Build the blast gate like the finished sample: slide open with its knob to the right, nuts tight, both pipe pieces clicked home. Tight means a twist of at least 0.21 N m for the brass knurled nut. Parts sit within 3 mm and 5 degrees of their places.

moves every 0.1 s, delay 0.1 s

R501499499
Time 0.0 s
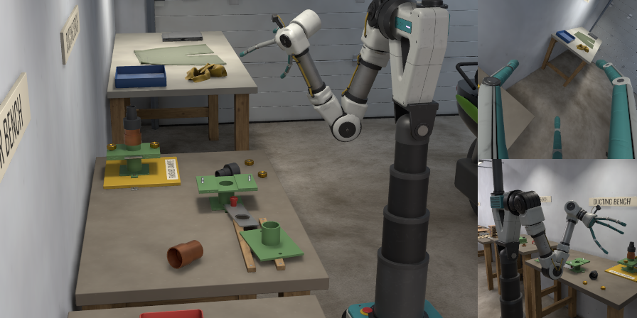C519 R526627900460548578591506542175t500404700i583548700m417548700e590675843

R500498498
R497498496501497499500
R490498492501493498500
R481497486502488496500
R471497478503483495500
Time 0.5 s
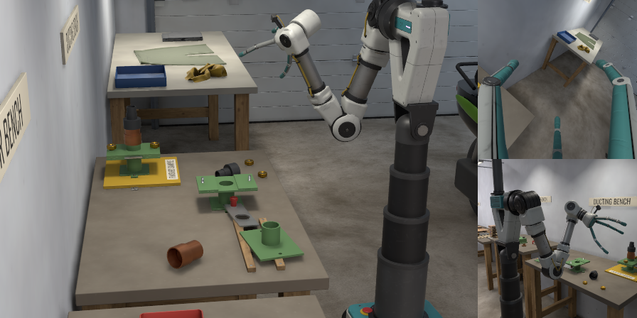C519 R525627900459548578589505544175t500404700i583548700m417548700e590675843

R461496469505477493500e492497504
R453496459507471491500e490496506
R447495448509465489500e488495507
R443495436512459488500e486494506
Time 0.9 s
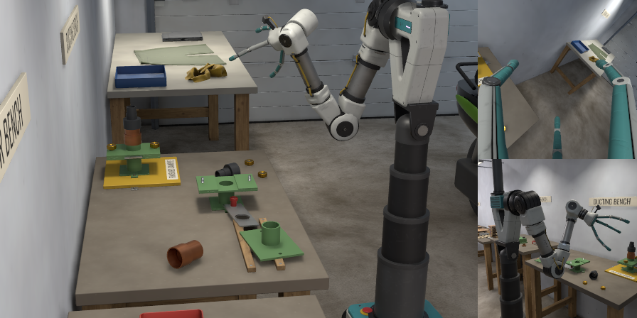C519 R513626891446548569578497563175t500404700i583548700m417548700e587674844

R440495423514454488500e484493506
R441497409517449488500e483493507
R445499395520445488500e482492507
R453502382524441489500e481490508
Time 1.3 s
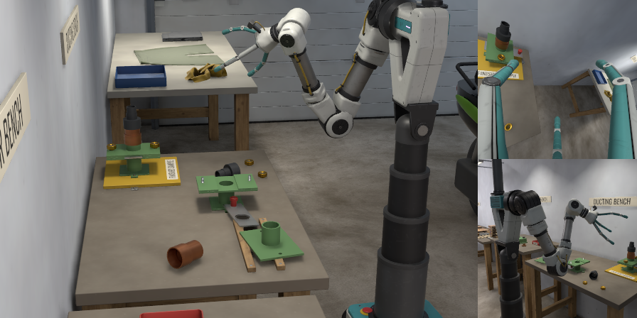C519 R495625872428549550547480586175t500404700i583548700m417548700e582671845

R463504369527436490500e480489508
R477508358531431492500e477487509
R492509351536428495500e473483511
R506507354540427501500e469480512
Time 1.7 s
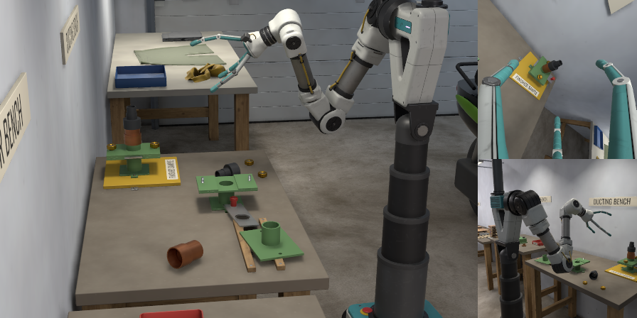C519 R478626833415551512485454588175t500404700i583548700m417548700e575668847

R518504364543429507500e465475513
R526502378545431514500e463472514
R532504392546434518500
R536509405546436521500
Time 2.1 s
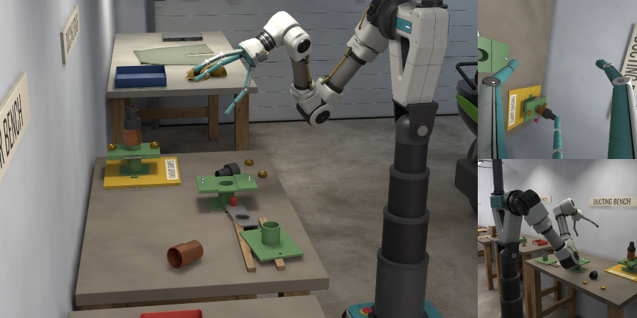C519 R478629786422556472438427528175t500404700i583548700m417548700e564661850

R539516417545438523500
R540521429544439524500
R540525441542441524500
R538526452541443524500
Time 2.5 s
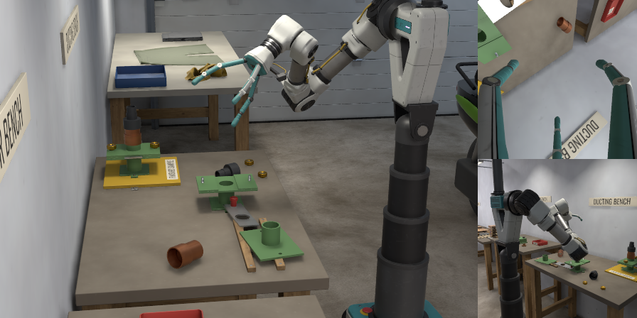C519 R491633752438561451470423443175t500404700i583548700m417548700e552650853

R536528462539445523500
R532529471538448523500
R529530479536449522500
R525531487535451520500
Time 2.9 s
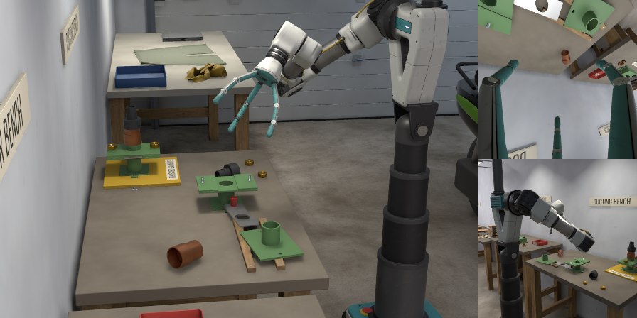C519 R503643738453570447530457415175t500404700i583548700m417548700e542638855

R522532494533453518500e478460504
R518533500531455516500e480460505
R515532506529458515500e483461505
R511530510527460513500e486465505
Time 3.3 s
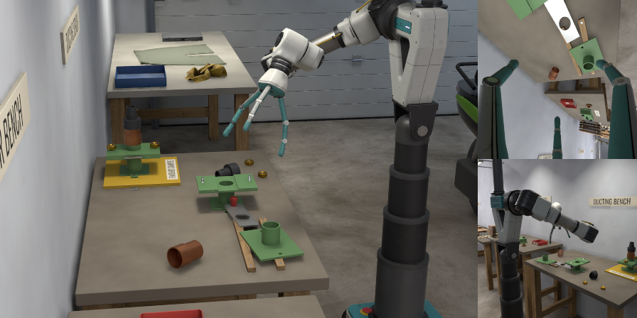C519 R510654736463581454576497435175t500404700i583548700m417548700e534626855

R508528514526463511500e487466504
R506526516524466509500e489468504
R504524518521469508500e491470505
R502521518519472506500e493474505
